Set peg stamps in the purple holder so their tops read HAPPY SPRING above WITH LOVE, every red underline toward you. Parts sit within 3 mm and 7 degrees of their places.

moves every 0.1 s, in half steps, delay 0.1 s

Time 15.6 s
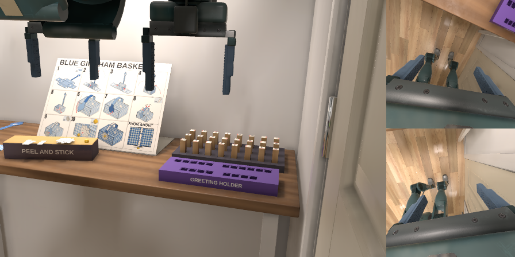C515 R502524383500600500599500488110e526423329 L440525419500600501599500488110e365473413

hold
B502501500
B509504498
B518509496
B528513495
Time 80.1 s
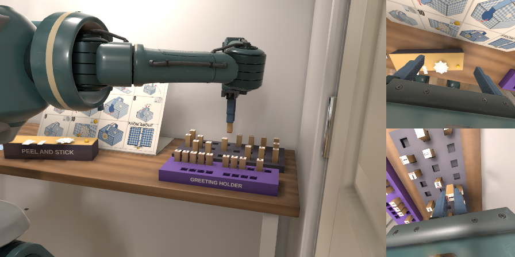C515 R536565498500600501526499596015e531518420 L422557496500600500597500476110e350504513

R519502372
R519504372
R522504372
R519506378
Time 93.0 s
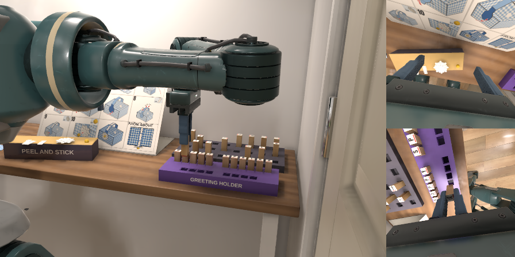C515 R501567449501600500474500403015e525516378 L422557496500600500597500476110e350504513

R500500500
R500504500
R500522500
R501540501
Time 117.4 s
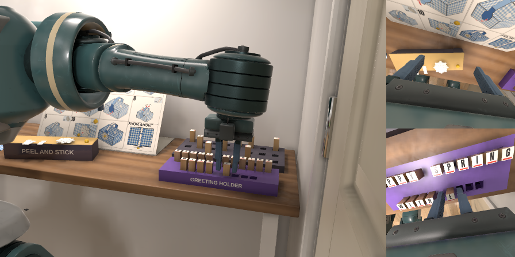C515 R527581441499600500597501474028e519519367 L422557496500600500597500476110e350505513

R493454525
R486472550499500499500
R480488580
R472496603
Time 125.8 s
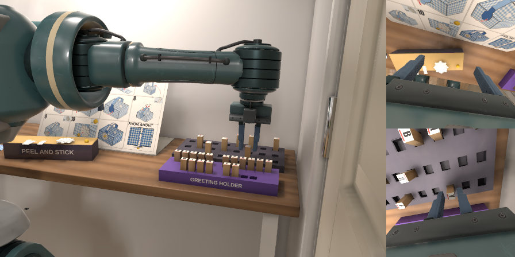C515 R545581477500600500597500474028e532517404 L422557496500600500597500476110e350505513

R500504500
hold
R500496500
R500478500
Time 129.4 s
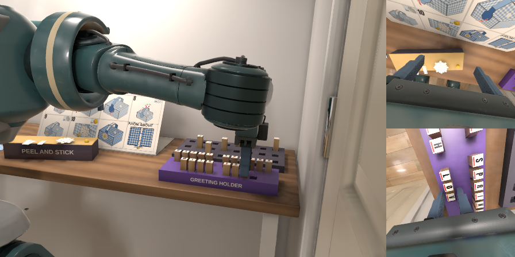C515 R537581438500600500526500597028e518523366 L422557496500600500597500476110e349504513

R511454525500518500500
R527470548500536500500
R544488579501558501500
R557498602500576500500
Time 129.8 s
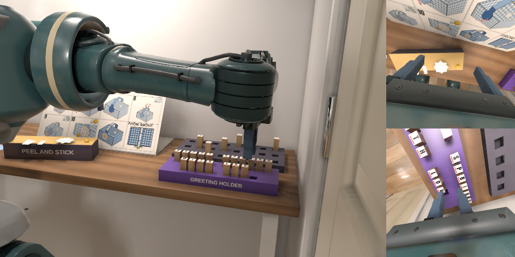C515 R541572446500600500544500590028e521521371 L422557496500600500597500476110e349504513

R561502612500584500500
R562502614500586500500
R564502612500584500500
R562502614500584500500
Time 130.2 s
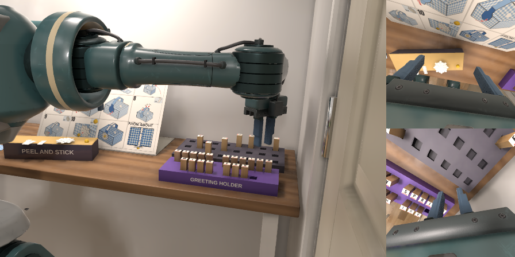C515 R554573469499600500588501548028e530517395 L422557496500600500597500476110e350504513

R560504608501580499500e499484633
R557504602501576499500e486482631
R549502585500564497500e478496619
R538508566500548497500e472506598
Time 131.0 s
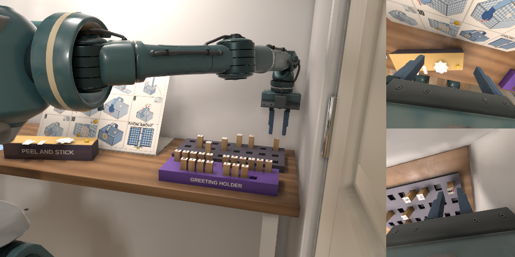C515 R570574499500600500597500474028e526515438 L422557496500600500597500476110e350504513

R501520499
R499538499
R499540499
R500526500500500500472
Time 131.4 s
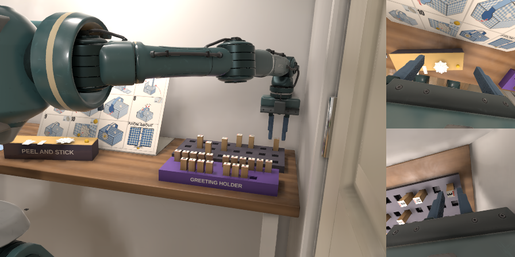C515 R570579499500600500597500474028e526516438 L422557496500600500597500476110e349504513

R500512500
R500504500
hold
R500498500
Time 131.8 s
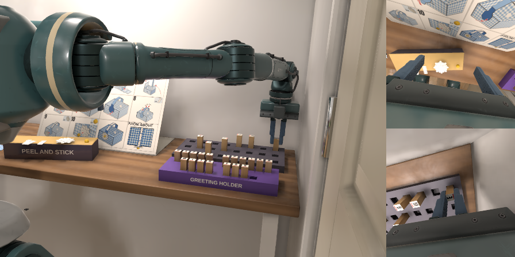C515 R570582499500600500597500474015e526518438 L422557496500600500597500476110e349504513

R500480500
R500458500500504500500
R499436496500518500500
R495428488500532500500
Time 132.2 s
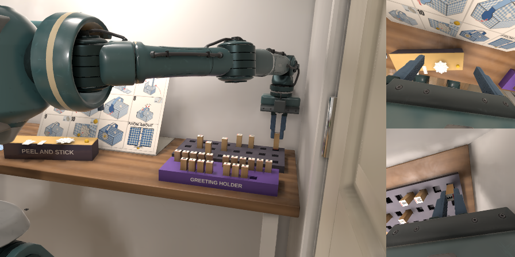C515 R570574498500600500595500468015e527515437 L422557496500600500597500476110e349504513

R485444465500542500500
R473468441500548500500e524486413
R462488413499558501500e522498384
R453498397500568503500e515512373
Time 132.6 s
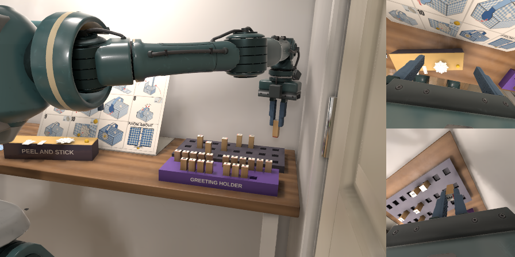C515 R566565489501600500581499442015e530512426 L422557496500600500597500476110e349504513

R448502388501572501500
R448502388500574503500
R448502388500576503500
R449504390500574503500
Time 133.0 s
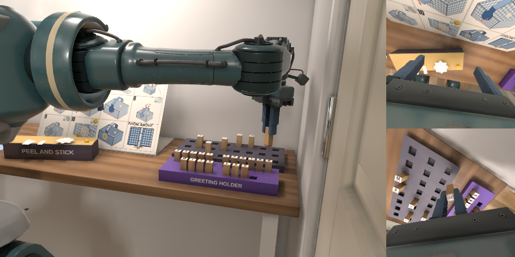C515 R555565466501600500540500408015e531516398 L422557496500600500597500476110e349504513

R448504388499574501500e462538392
R452504393499572501500e454540398
R462506416500558503500
R473508441500540503500
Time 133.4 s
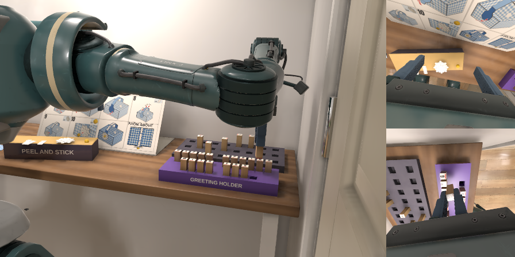C515 R545566443501600500487501401015e523524375 L422557496500600500597500476110e349504513

R485506471499520501500
hold
hold
R500500500
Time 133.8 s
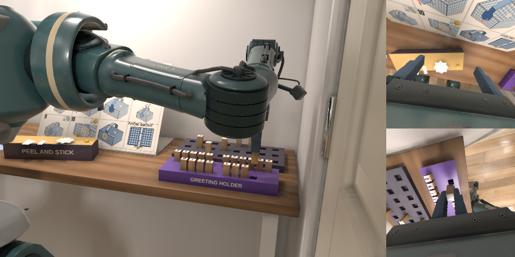C515 R542567437500600500474500403015e519526367 L422557496500600500597500476110e349504513

R501504499500500500500
R500524500
R500542500
R500544500
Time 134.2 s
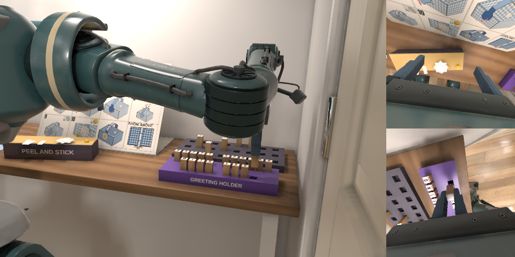C515 R542570437500600500474500403015e519526367 L422557496500600500597500476110e349504513

R500538500e497506497
R499534501e497508497
R499532501
R500526500
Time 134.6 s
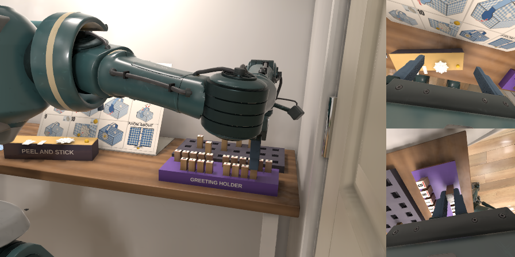C515 R542578437500600500474500403015e518526366 L422557496500600500597500476110e349504513

R500518500500500500513
hold
R500502500
hold
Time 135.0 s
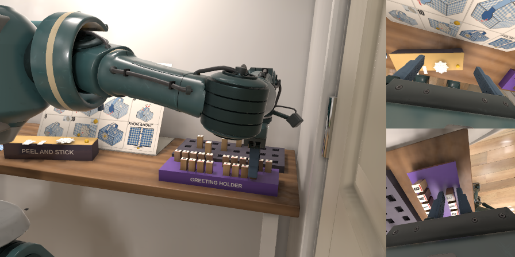C515 R542582437500600500474500403028e518526366 L422557496500600500597500476110e349504513

R500496500
R500472500
R500446500
R496432504
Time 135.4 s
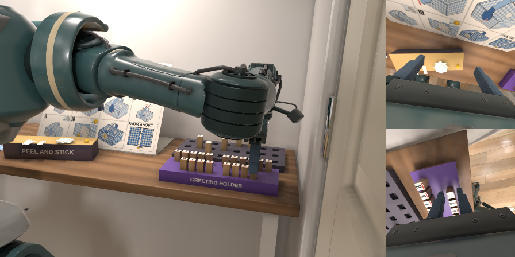C515 R542576437500600500474500403028e518526366 L422557496500600500597500476110e350504513

R488428508e508502512
R481428515e513496521
R476426519e515482519
R472424520e517468522
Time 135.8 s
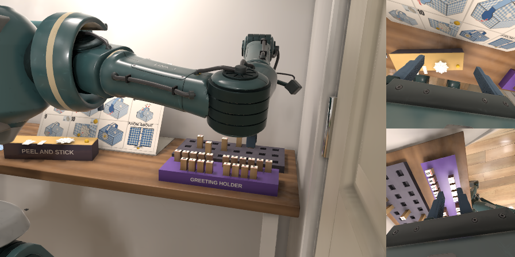C515 R539562440500600500474500403028e520525369 L422557496500600500597500476110e350504513

R474426518e516468521
R478444514e513474521
R487464512e509482513
R493484507e505490509
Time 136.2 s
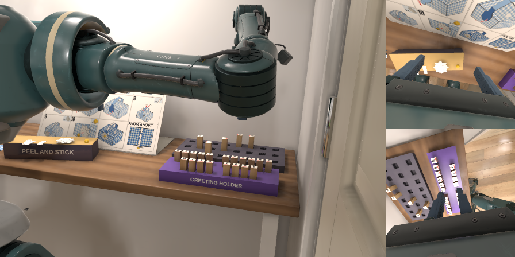C515 R534548443500600500475500403028e523519373 L422557496500600500597500476110e350504513

hold
hold
hold
hold
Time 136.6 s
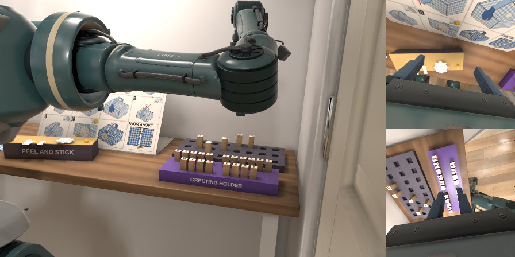C515 R533547444500600500474500403028e523518374 L422557496500600500597500476110e350504513

hold
hold
hold
hold
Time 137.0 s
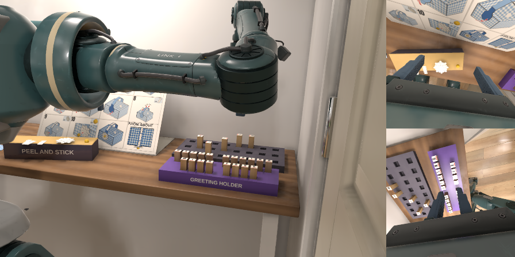C515 R533547444500600500474500403028e523518374 L422557496500600500597500476110e350504513

hold
hold
hold
hold
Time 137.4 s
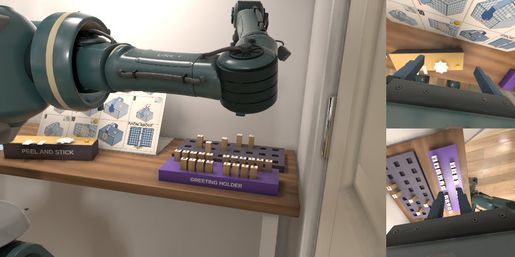C515 R533547444500600500474500403028e523518374 L422557496500600500597500476110e349504513

done
